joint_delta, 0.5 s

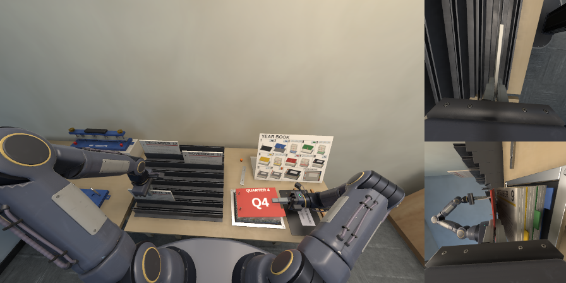R joints 45 63 -8 82 39 93 108, 370 -294 876, 0 99 -15, 0 -15 -99, 2. L joints 20 21 1 122 -34 35 -82, 355 321 933, 0 0 -100, -100 1 0, 5. Torso joints 578. Base. Camera 54 4 1595, 71 4 -70, 5 -100 0

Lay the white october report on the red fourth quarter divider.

R501500500500500501499534 L500500500500500500500496 B500500500
